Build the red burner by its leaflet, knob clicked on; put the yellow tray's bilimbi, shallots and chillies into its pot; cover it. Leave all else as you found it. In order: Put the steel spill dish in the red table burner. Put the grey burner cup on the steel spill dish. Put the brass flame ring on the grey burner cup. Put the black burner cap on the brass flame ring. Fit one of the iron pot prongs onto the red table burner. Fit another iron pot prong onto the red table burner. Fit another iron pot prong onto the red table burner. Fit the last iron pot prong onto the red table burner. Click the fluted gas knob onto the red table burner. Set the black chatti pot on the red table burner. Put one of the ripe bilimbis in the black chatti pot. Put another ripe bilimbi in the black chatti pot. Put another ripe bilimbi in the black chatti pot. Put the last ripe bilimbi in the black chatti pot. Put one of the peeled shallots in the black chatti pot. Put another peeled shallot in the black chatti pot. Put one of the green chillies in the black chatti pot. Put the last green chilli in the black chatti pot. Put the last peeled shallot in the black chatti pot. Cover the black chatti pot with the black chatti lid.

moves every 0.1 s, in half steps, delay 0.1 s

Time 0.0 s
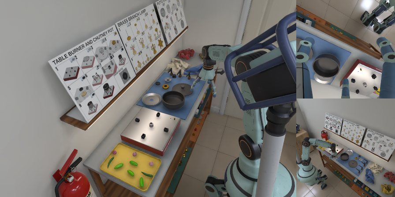C538 R575682497500600500450500413142t500418647i571541647m429541647e594598416

hold
B500499500
B501497500
B502493501
B502490501
B503487501
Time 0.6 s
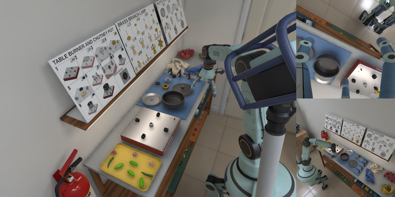C538 R576682499500600500450500413142t500418647i571541647m429541647e594598417

B503483501
B504480501
B505478501
B506475502
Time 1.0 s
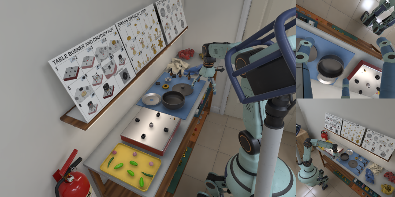C538 R577682504500600500451500413142t500418647i571541647m429541647e597598424

B506473502
B506471502
B506469502
B507467503
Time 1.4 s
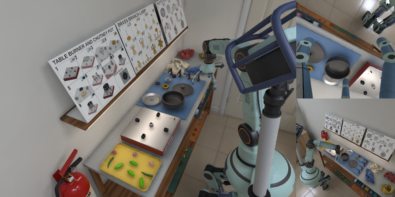C538 R581682517500600500451500413142t500418647i571541647m429541647e600598435

B508465503
B508464503
B508462502
B508462502
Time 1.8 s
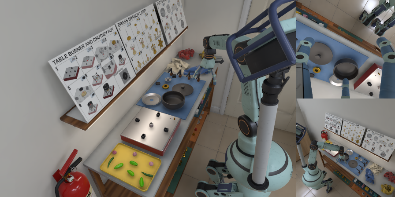C538 R584682531500600500452500412142t500418647i571541647m429541647e605598450

B508461503
B509461503
B509461503
B508461503
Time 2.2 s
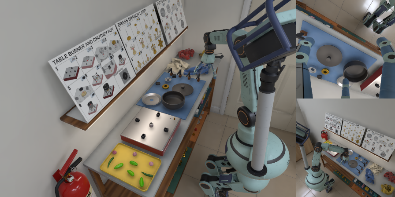C538 R589682548500600500452500412142t500418647i571541647m429541647e610598466

B508462503
B508463503
B508464502
B507466502
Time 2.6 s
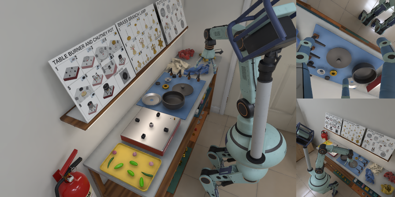C538 R593682564500600500453500412142t500418647i571541647m429541647e614598483

B507468502
B507469503
B507471502
B506473502
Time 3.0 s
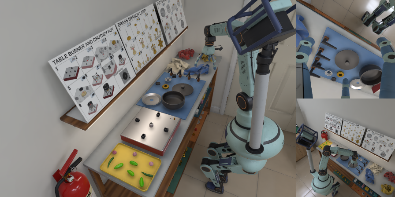C538 R596682578500600500454500411142t500418647i571541647m429541647e618598497

B505476502
B504479502
B504482501
B503485501
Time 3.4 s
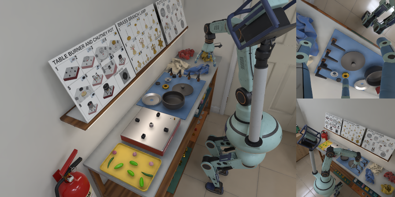C538 R598682587500600500454500411142t500418647i571541647m429541647e621598507

B502488501
B502491501
B501495500
hold
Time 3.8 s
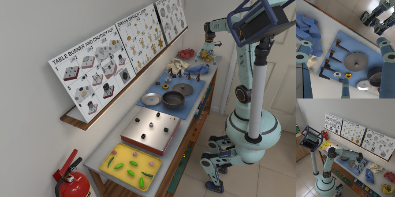C538 R600682594500600500455500411142t500418647i571541647m429541647e622598513

hold
hold
hold
hold
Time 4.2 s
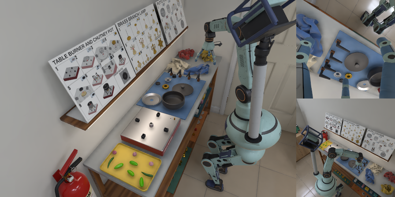C538 R600682594500600500455500411142t500418647i571541647m429541647e623598513

R500504500
R500518500e498518500
R500536500e498536500
R500546500e496544499
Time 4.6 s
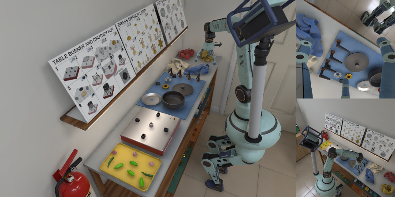C538 R600684594500600500455500411142t500418647i571541647m429541647e623599513

R500546500e496542501
R500542500e496540499
R500530500e497536495
Re499520496
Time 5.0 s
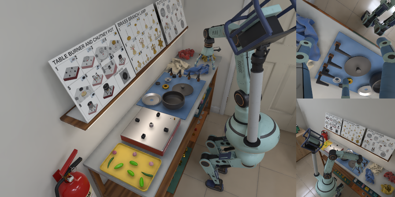C538 R600694594500600500455500411142t500418647i571541647m429541647e622608513

hold
hold
hold
hold
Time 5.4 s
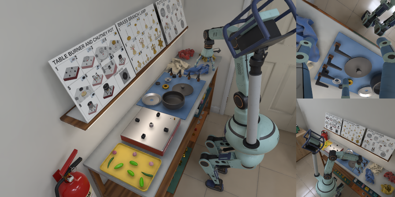C538 R600696594500600500455500411142t500418647i571541647m429541647e621611513

hold
Rt500495498i504503498m496503498
Rt500486492i513507493m487507493
Rt500478485i520511486m480511486
Rt500478483i520512484m480512484
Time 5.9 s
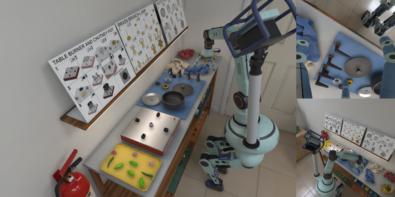C538 R600696594500600500455500411142t500409642i578545643m422545643e621611513

hold
hold
hold
hold
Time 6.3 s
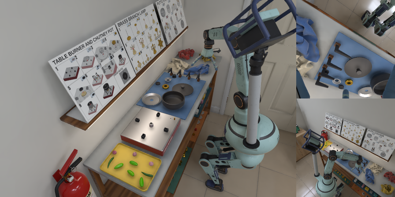C538 R600696594500600500455500411142t500391628i594555630m406555630e621611513

R485502493t500501500
R466502485502500502500i500499500m500499500
R442504474t500504502i495497504m505497504
R422506464501500504500t500503502i497498502m503498502
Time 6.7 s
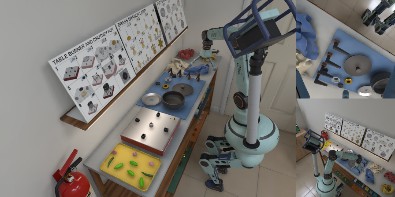C538 R596696592499600501455500411142t500392627i595555629m405555629e621611512

R408508461503500507500t500507505i492496506m508496506
R403508458503500507500t500500501i500499500m500499500
R404506458503500507500t500504504i494496505m506497505
R404506458503500507500t500501502i499500500m501500500
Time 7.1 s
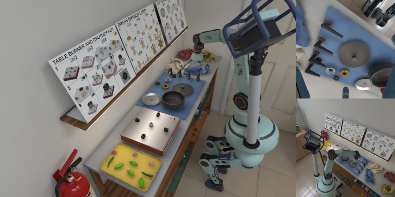C538 R575698583496600503454500411142t500396631i589551633m411551633e619611509

R403508456503500507500t500505503i493496505m507496505
R404508458502500509500t500502502i499500500m501499500
R403508458502500509500t500505503i495497503m504497503
R403508458503500507500t500502502i500500499m500500499
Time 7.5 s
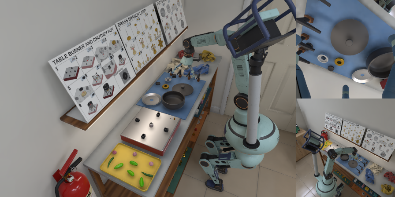C538 R554699573491599505454500411142t500400634i585549636m415549636e616611509

R401508457503500507500
R403508458503500507500t500501501i501500500m500500501
R403506458502498509500t500503501i495497503m506497504
R404506458502498509500t500503502i498499502m502499502
